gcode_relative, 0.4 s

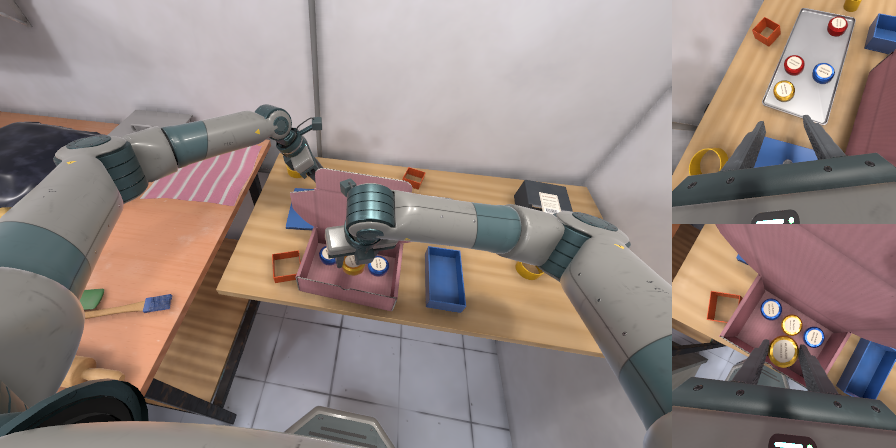R 493 38 124, 26 9 -96, 35 -94 0, 55. L 760 152 99, 22 -44 -87, -89 -46 1, 70. Base. Head 10 51. Camera 132 16 705, 62 11 -78, 17 -98 0

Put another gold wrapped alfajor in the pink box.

T1 G91 G1 X-0.3 Y0.8 Z-0.5 A0.0 B0.0 C0.0 S52.4
T2 G91 G1 X24.8 Y-56.1 Z2.7 A1.3 B0.7 C-0.9 S70.2
